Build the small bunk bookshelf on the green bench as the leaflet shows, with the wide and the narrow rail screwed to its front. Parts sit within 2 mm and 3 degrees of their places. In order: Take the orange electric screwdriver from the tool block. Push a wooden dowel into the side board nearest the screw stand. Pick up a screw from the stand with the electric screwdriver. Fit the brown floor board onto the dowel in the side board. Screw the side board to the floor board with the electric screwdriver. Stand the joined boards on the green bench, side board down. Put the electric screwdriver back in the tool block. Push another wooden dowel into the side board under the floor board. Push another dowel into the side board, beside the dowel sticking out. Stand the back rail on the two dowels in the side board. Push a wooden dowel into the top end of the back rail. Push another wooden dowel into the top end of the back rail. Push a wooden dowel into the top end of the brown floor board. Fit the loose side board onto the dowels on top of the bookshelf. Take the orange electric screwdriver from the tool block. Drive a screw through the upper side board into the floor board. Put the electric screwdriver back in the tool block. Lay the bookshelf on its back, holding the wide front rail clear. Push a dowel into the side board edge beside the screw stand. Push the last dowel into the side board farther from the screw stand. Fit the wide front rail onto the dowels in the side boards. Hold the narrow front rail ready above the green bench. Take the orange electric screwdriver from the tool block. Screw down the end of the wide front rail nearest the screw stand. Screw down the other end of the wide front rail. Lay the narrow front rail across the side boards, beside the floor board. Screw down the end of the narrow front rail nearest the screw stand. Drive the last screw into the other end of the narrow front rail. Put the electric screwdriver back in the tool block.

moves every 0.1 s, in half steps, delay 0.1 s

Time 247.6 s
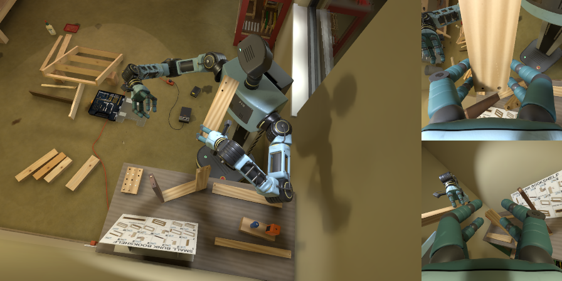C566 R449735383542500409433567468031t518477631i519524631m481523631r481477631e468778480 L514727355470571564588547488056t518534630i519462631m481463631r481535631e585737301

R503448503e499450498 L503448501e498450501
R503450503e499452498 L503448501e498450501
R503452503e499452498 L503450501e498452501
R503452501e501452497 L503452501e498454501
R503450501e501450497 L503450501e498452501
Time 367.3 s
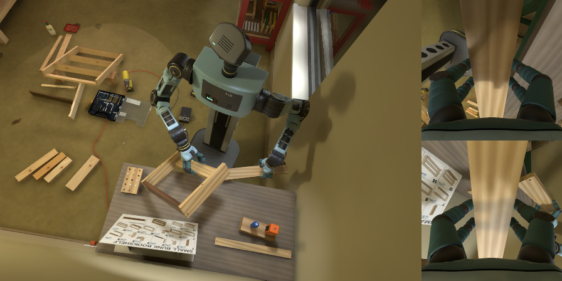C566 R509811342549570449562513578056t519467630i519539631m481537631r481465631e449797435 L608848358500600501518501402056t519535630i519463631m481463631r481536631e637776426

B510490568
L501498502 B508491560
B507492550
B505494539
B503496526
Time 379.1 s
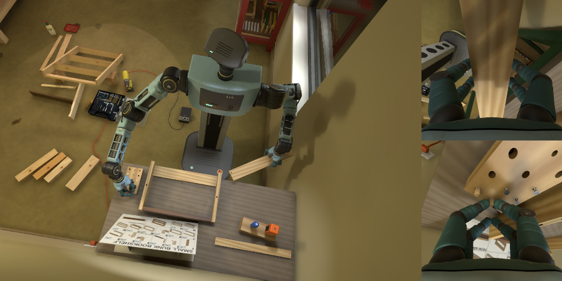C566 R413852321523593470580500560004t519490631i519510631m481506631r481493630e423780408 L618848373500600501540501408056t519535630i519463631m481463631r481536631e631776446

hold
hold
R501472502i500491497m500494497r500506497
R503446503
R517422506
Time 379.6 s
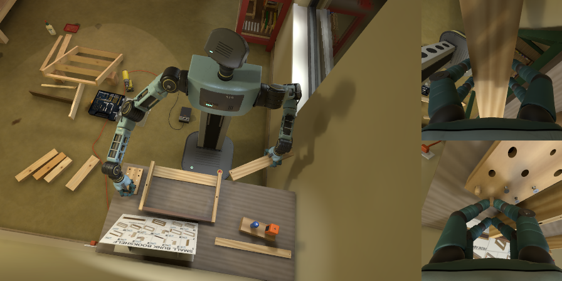C566 R413848321523593470580500560004t519490631i519510631m481506630r481493630e421779409 L618848373500600501540501408056t519535630i519463631m481463631r481536631e631776446

R539418512i500490496m500494497
R568426518500502500500t500506498e482488540
R592442525e489496541
R608458527
R608472527499500498500
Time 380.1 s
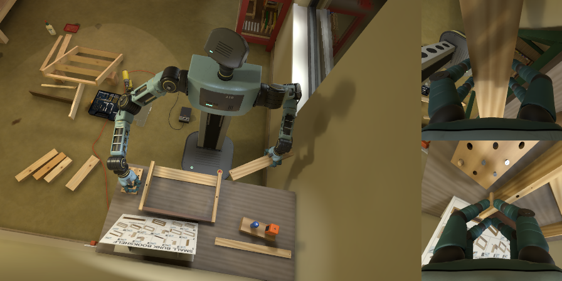C566 R427834325521593470581501559003t519490631i519510631m481505630r481493630e417776418 L618848373500600501540501408056t519535630i519463631m481463631r481536631e631776446

R584500522499500498500
R553524513
R525530507
hold
hold
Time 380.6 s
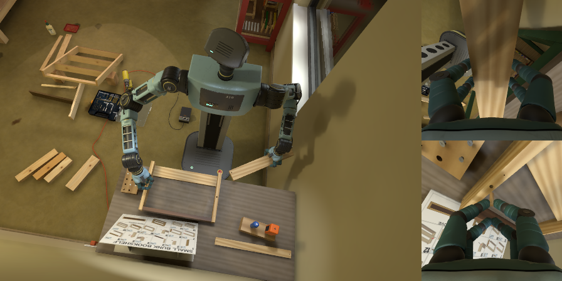C566 R439836327522593469581500559003t519490631i519510631m481505630r481493630e419778420 L618848373500600501540501408056t519535630i519463631m481463631r481536631e631776446

hold
hold
R497508503
R493516505
hold
R497508503
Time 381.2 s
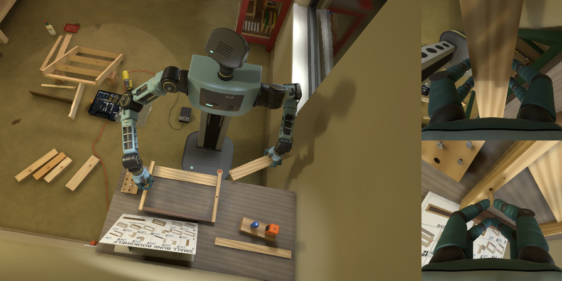C566 R438839328522593470581500559003t519490631i519510631m481505630r481493630e419779420 L618848373500600501540501408056t519535630i519463631m481463631r481536631e631776446

hold
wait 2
R498500501
R498504501
R498508501
R501510502
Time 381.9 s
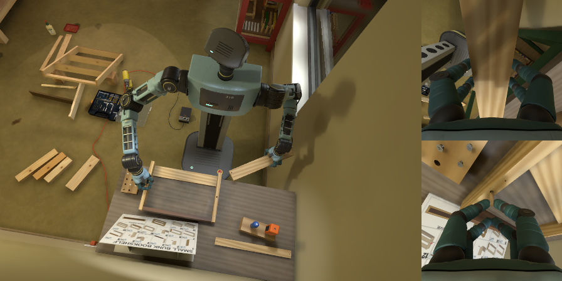C566 R438839328522593469581500559003t519490631i519510631m481505630r481493630e419779420 L618848373500600501540501408056t519535630i519463631m481463631r481536631e631776446

hold
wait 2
R501500502
hold
hold
Rt500503499i500495498m500497499r500503499
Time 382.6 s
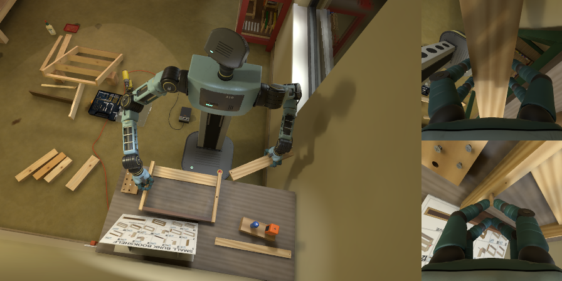C566 R438841328522593469581500559003t519490631i519510631m481505630r481493630e420779420 L618848373500600501540501408056t519535630i519463631m481463631r481536631e631776446

R499500503t500499500i500499500m500500501r500499500
Rt500498500i500502500m500502500r500498500
Rt500496500i500504500m500504500r500496500
Rt500492499i500508499m500510499r500492500
Rm500510500r500492500
Rt500496500i500504500
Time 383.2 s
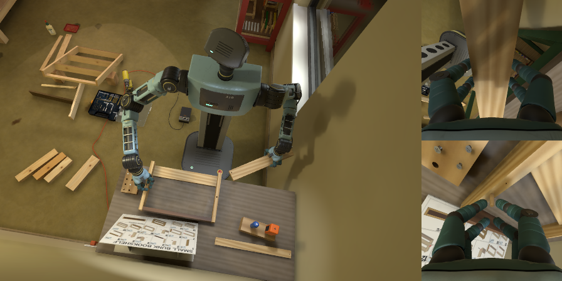C566 R438841328522593469581500559018t519483631i519517631m481514630r481486630e420779420 L618848373500600501540501408056t519535630i519463631m481463631r481536631e631776446

Rr500496501
hold
hold
R501492502
R501484502
R503476503
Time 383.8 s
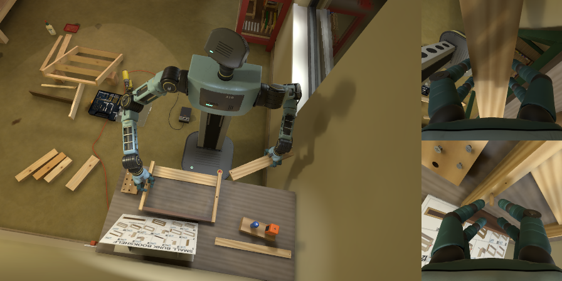C566 R438839328522593469581500559021t519481631i519518631m481517631r481482631e419779420 L618848373500600501540501408056t519535630i519463631m481463631r481536631e631776446

R507476508
R514480514
R521490520
R522494517
hold
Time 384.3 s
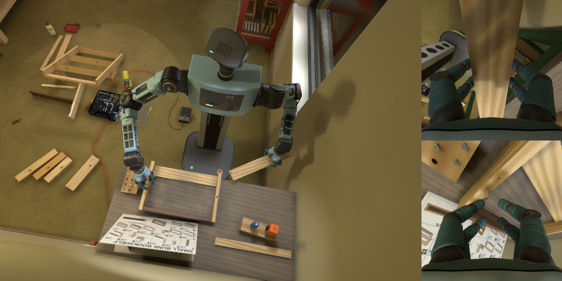C566 R441837330522593469581501559021t519481631i519518631m481517631r481482631e418778422 L618848373500600501540501408056t519535630i519463631m481463631r481536631e631776446

R507498506 Lt500456483i500561456r500439459
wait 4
R501500502
R501502502
R501510502
R501518502
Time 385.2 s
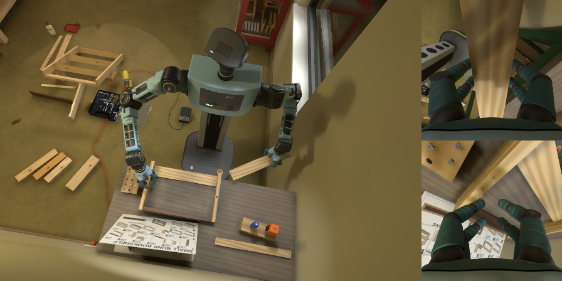C566 R442837331522593469581500559021t519481631i519518631m481517631r481482631e418778423 L618848373500600501540501408056t519536631i519463631m481463631r481536631e631776446

R501524502
R503526501
R503528501
R503530501t500501500
R503534501501500497500
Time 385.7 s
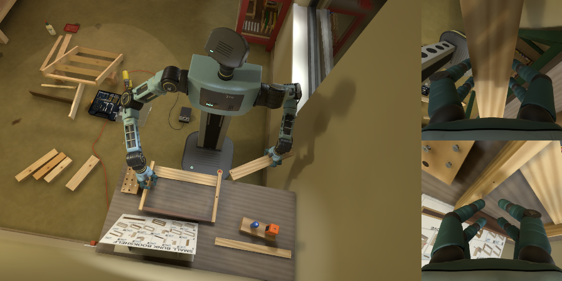C566 R442841330521593469581501559020t518482631i519518631m481517631r481482631e419779422 L618848373500600501540500408056t519536631i519463631m481463631r481536631e631775446

R503534501
R503530501t501500501
Rt501499502
hold
hold
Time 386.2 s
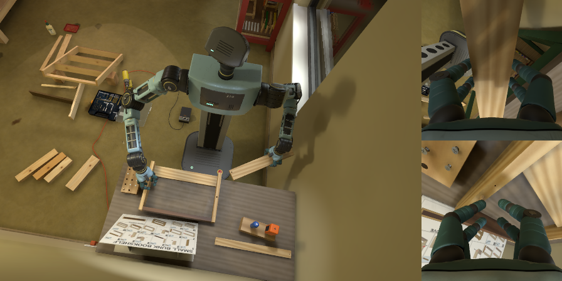C566 R441842330520593468581503559019t518483630i519518631m481517631r481482631e420780422 L618848374500600500540500408056t519536631i519463631m481463631r481536631e631776446

R503502503t501497502i500498499r500501499
R501476502t501503500i500489496m500491497r500511496
R484454498t501513495i500476489m500478490r500524489
R460438492t500522489i500468481m500467481r500532481
R431454489t500496502i500509503m500508503r500491503
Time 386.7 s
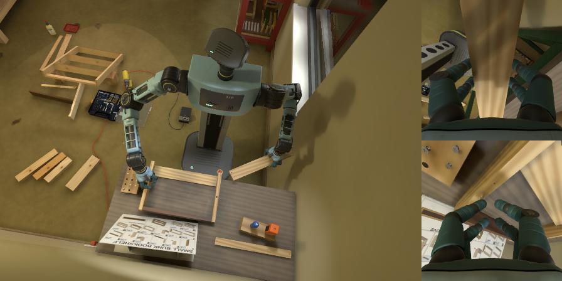C566 R440838330522593470581500559000t519490628i519503626m481506627r481495626e417777422 L618848373500600501540501408056t519536631i519463631m481463631r481536631e631776446

R407480484t500491504m500512505r500487505
R391504477i500515506
R386514475500498500500i500508503
R388520474i500503501m500502501r500498501
R395524476
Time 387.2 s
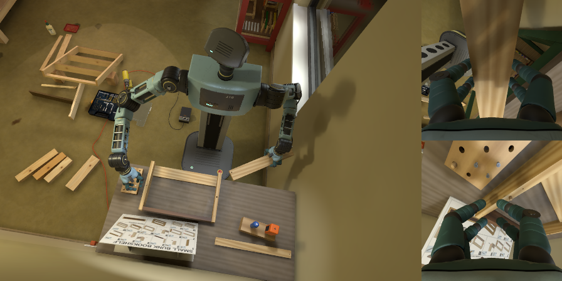C566 R419836326523592470580499560018t519483631i519517631m481517631r481483631e416775416 L618848373500600501540500408056t519536631i519463631m481463631r481536631e631776446

R420534483
R449540491
R475534497
hold
hold
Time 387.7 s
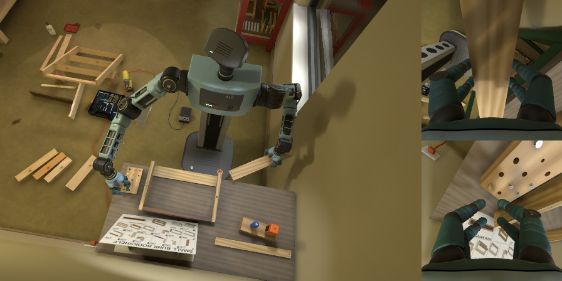C566 R406843323524592470580499560018t519482631i519517631m481517632r481483631e419776409 L618848373500600501540500408056t519536631i519463631m481463631r481536631e631775446

hold
hold
R501516502501500502500
R501532502
R501546502
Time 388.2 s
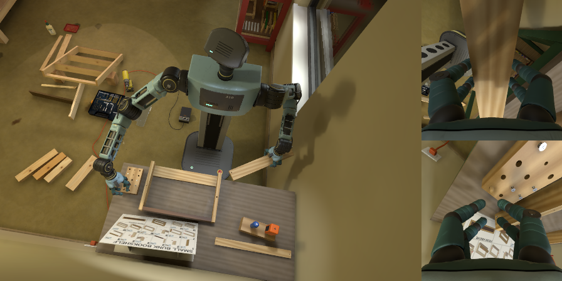C566 R406844323523593470580500560019t519482631i519517631m481517632r481483631e420776408 L618848373500600501540501408056t519536631i519463631m481463631r481536631e631776446

R501546502
R501532502
R501516502499500503500
hold
hold
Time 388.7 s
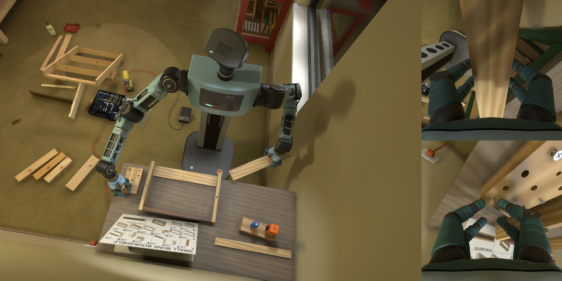C566 R406852322522593470580501560019t519482631i519517631m481517632r481483631e422778406 L618848373500600501540500408056t519536631i519463631m481463631r481536631e631775446

hold
Rt500505500i500495500m500494500r500505500
hold
Rt500505500i500495500m500494500r500506500
Rt500505500i500495500m500494499r500506500
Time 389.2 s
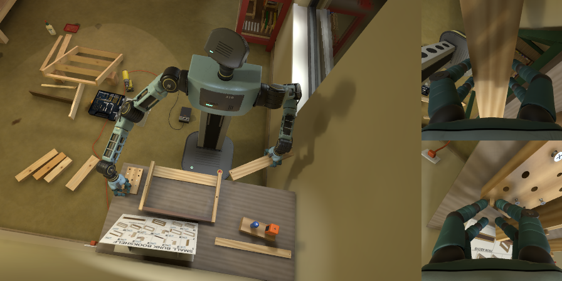C566 R406852323522593470580501560010t519487631i519513631m481512632r481488631e422778406 L618848373500600501540501408056t519536631i519463631m481463631r481536631e631776446

Rt500505500i500495500m500494500r500505500
Rt500505500i500495500m500494500r500506500
Rt500501499i500498499m500499499r500502499
Rt500504498i500493497m500495497r500506497
Rt500505497i500491496m500493496r500507496
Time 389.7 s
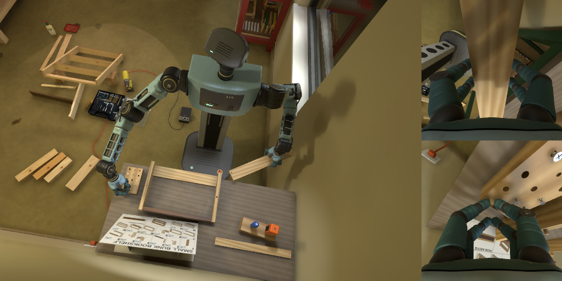C566 R406852323522593470580501560004t519490631i519511631m481506631r481494631e422778406 L618848373500600501540501408056t519536631i519463631m481463631r481536631e631776446

Rt500506498i500491496r500507497
Rm500493497
Rt500503499i500494498m500496498r500504498
Rm500497499r500503499
hold
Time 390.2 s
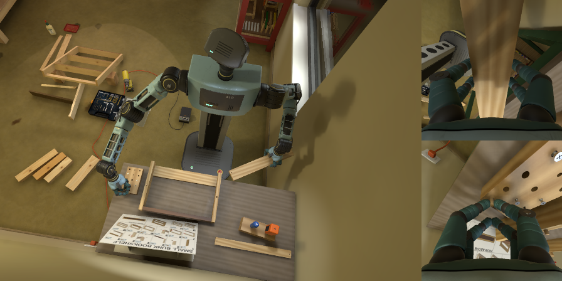C566 R406852323522593470580501560004t519490631i519510631m481507631r481493631e422778406 L618848373500600501540501408056t519536631i519463631m481463631r481536631e631776446

hold
R501470502
R504442500e484490519
R526422500500496500500
R554422500502490499500
R587440497502484499500
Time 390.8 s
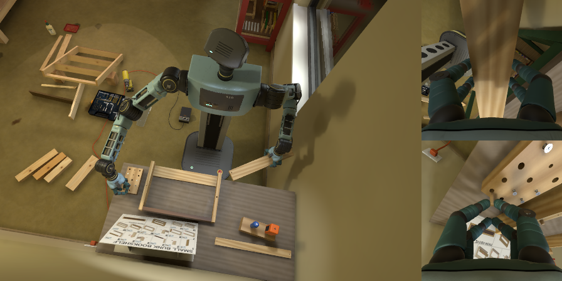C566 R408843322521593470579501561004t519490631i519511631m481507631r481493631e419776411 L618848373500600501540500408056t519536631i519463631m481463631r481536631e631776446

R613462495502480499500t500504498i500493497m500495498r500505498
R627480494501478497500t500505498i500492497m500494497r500506497
R631486494501478497500m500493497
R634490495501478497500t500505498i500491496r500507497
R631490494499478498500
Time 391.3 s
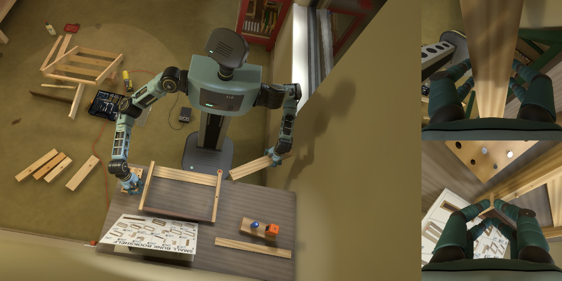C566 R435836321526593475569500573004t519491631i519510631m481506630r481494630e420778410 L618848373500600501540501408056t519536631i519463631m481463631r481536631e631776446

R631490494499478498500e533528476
R631492494499478498500i500493498m500495498r500505498
R631492494500480500500t500504499r500504498
R629492493500480500500t500503499i500495498m500497499r500503499
R629492493500478500500
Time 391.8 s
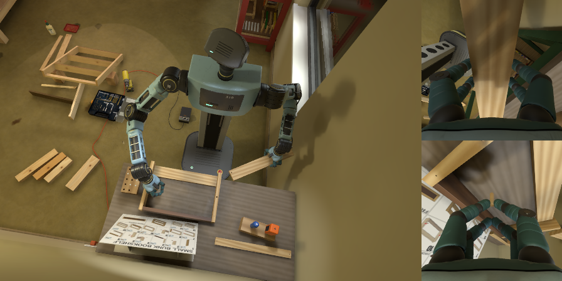C566 R460834319529593479558500582004t519491631i519511631m481506630r481494630e428783404 L618848373500600501540501408056t519536631i519463631m481463631r481536631e631776446

R629492493499478498500
R630492495499478498500
R630492497499480498500
R630494495499478498500
R630494495499478498500
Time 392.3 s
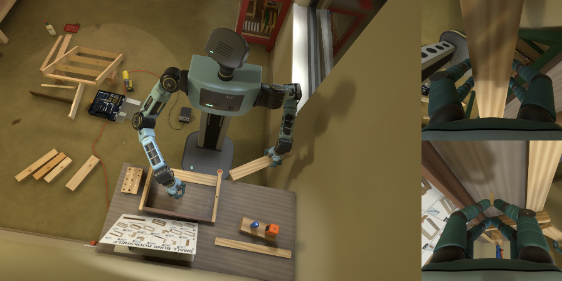C566 R489833317532593484544500590004t519490631i519511631m481507631r481493631e439787394 L618848373500600501540501408056t519536631i519463631m481463631r481536631e631776446

R628494496499478498500
R628492496499478498500
R628492496499478498500i500493498m500495498r500505498
R628492498499478498500t500504498i500492497e588494456
R628494498497478499500t500505498m500494497r500506497e591490459
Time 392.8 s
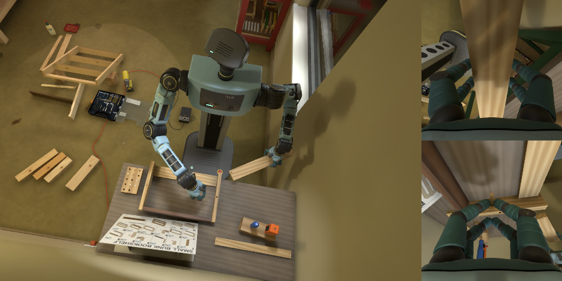C566 R517832315535593490529499596004t519490631i519510631m481506631r481494631e456786383 L618848373500600501540501408056t519536631i519463631m481463631r481536631e631775446

R622500498497478499500t500506498i500491496m500493497r500507497e591486463
R592518499497482499500
R558536500t500505498
R524532501499494498500
hold
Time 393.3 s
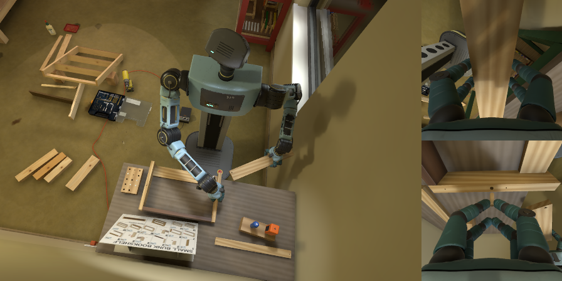C566 R538835315536593494516500599003t519491631i519510631m481506630r481494630e470784378 L618848373500600501540501408056t519536631i519463631m481463631r481536631e631776446

Ri500492497m500495498r500505498
R497500503t500503499i500495498m500497499r500503499
hold
R499500503
hold
hold
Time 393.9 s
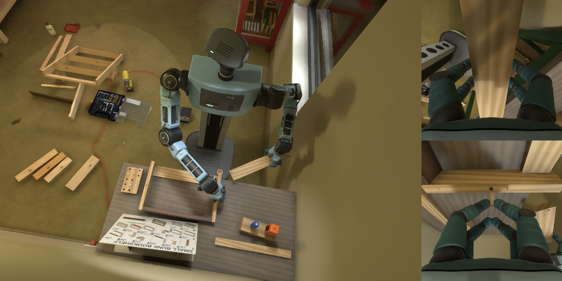C566 R539837315537593494515500599004t519490631i519511631m481507631r481493631e470784378 L618848373500600501540501408056t519536631i519463631m481463631r481536631e631776446

R497508499503500501500
R497516497503500503500
R497514497503500503500
hold
hold
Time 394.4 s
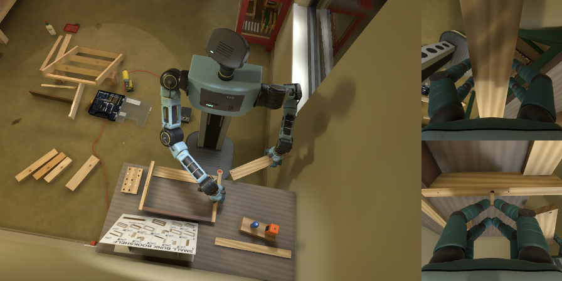C566 R538839314536593496515498599004t519490631i519511631m481507631r481493631e472784377 L618848373500600501540501408056t519536631i519463631m481463631r481536631e631776446

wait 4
R496500502
hold
hold
R497500503
R500504504
R500508504
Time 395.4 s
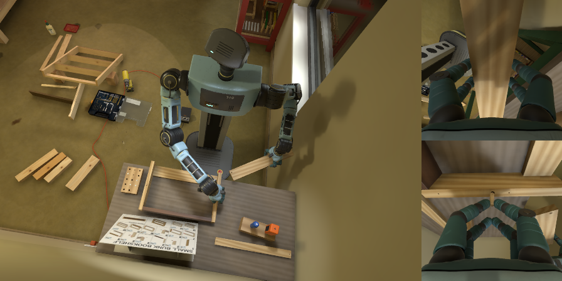C566 R538839314536593496515498599004t519490631i519511631m481507631r481493631e472784377 L618848373500600501540501408056t519536631i519463631m481463631r481536631e631776446

R500510504
hold
hold
hold
R496500502
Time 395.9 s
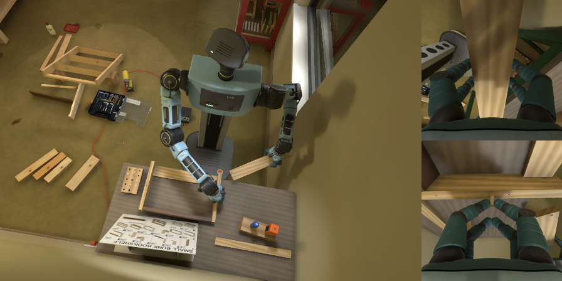C566 R538841314536593496515498599004t519491631i519511631m481507631r481493631e472784377 L618848373500600501540501408056t519536631i519463631m481463631r481536631e631776446

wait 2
Rt500501499i500497499m500498499r500502499
Rt500499500i500499500m500501500r500501500
R498500501t500498500i500502500m500502500r500498500
Rt500496500i500504500m500504500r500495500
R499500503500500500500t500492500i500508499m500509500r500490500
Ri500508499m500509500r500491500
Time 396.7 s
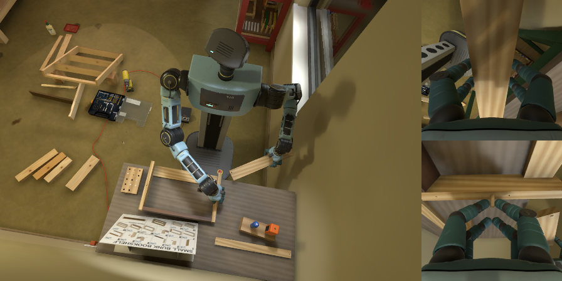C566 R538841314536593496515498599011t519487631i519514632m481510631r481490631e472784377 L618848373500600501540501408056t519536631i519463631m481463631r481536631e631776446

Rt500496500i500503500
hold
Rr500498500
hold
R499492503
R499482503
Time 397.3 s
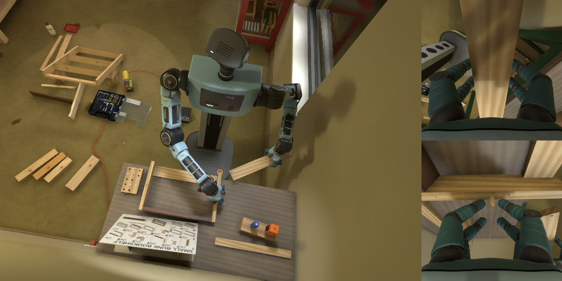C566 R538841314536593496515498599020t519482631i519518631m481518631r481482631e472784377 L618848373500600501540501408056t519536631i519463631m481463631r481536631e631776446

R500474504
R500474511
R501480519
R503488529
R503494529
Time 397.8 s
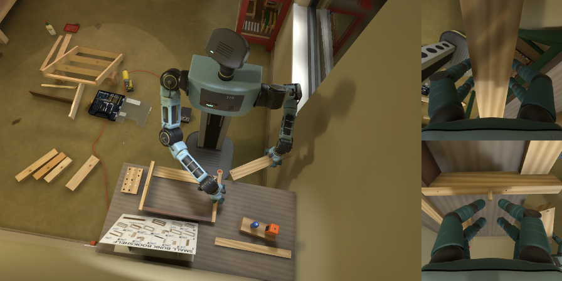C566 R538837316536593496515498599020t519482631i519518631m481518631r481482631e470785378 L618848373500600501540501408056t519536631i519463631m481463631r481536631e631776446

hold
hold
hold
hold
hold
R497500503
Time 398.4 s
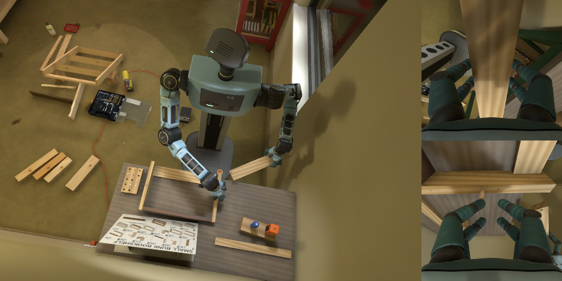C566 R539836319536593496515498599020t519482631i519518631m481518631r481482631e469786379 L618848373500600501540501408056t519536631i519463631m481463631r481536631e631776446

R497502503
R499510503
R499518503
R499522503
R499526503
R499528503
